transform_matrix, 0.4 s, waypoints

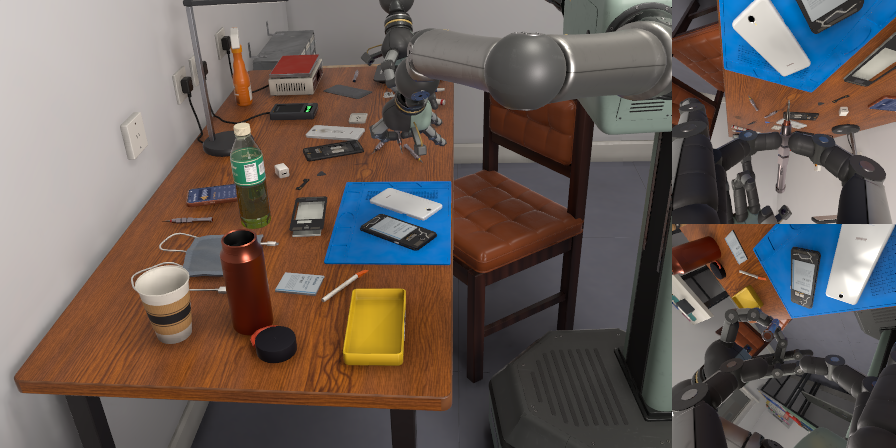R 468 -68 248, 0 71 -71, -48 -62 -62, 28, tips 0 -24 129, 23 103 129, 0 22 131, -23 103 129. L 480 2 188, 14 -65 -74, 98 21 0, 5, tips 0 13 129, 23 -85 142, 0 -10 131, -23 -87 142. Base. Camera 505 1360 770, 8 -87 -49, -100 -4 -8
right matrix: 0.877 -0.480 -0.005 0.468 -0.336 -0.622 0.707 -0.068 -0.342 -0.619 -0.707 0.248; gripper: 0.028; thumb: 0.000 -0.024 0.129; index: 0.023 0.103 0.129; middle: 0.000 0.022 0.131; ring: -0.023 0.103 0.129
left matrix: -0.153 0.979 0.138 0.480 0.729 0.206 -0.653 0.002 -0.667 0.000 -0.745 0.188; gripper: 0.005; thumb: 0.000 0.013 0.129; index: 0.023 -0.085 0.142; middle: 0.000 -0.010 0.131; ring: -0.023 -0.087 0.142
base: 0.000 0.000 0.000

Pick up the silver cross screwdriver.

right matrix: 0.877 -0.481 -0.006 0.468 -0.337 -0.622 0.707 -0.068 -0.344 -0.618 -0.707 0.248; thumb: 0.000 -0.023 0.129
left matrix: 0.010 1.000 0.011 0.472 0.706 0.001 -0.708 -0.001 -0.708 0.015 -0.706 0.185; gripper: 0.000; thumb: 0.000 0.004 0.123; index: 0.023 -0.089 0.140; middle: 0.000 0.004 0.122; ring: -0.023 -0.089 0.139
